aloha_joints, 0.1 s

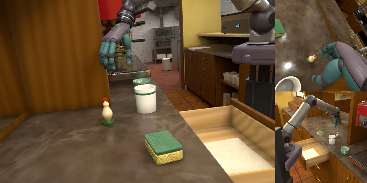R joints 38 47 7 66 24 39 -50, 652 -309 1111, -1 1 -100, 100 0 -1, 66, tips 15 7 125, 21 87 126, 4 87 125, -12 88 122, -27 87 110. Torso joints 798. Camera 1152 194 1208, -72 -63 -27, -64 77 -9
[0.664, 0.816, 0.120, 1.150, 0.424, 0.683, -0.868, 0.68, 0.015, 0.007, 0.125, 0.021, 0.087, 0.126, 0.004, 0.087, 0.125, -0.012, 0.088, 0.122, -0.027, 0.087, 0.110, 0.798]

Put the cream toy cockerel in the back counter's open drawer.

[0.596, 1.004, 0.092, 0.922, 0.399, 0.698, -0.808, 0.69, 0.015, 0.006, 0.125, 0.021, 0.088, 0.126, 0.004, 0.087, 0.125, -0.012, 0.088, 0.122, -0.028, 0.089, 0.109, 0.798]
